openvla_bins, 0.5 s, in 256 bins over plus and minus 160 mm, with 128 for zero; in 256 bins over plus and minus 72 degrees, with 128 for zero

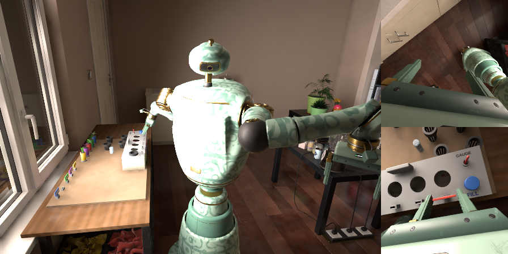R -350 34 1779, -49 84 23, -14 -34 93, 58. L 456 170 674, -1 94 33, -80 -21 56, 110. Base. Camera 772, 1 -94 -33

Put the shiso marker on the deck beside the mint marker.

116 96 102 128 128 127 135 128 128 128 128 128 128 255 128 128 128
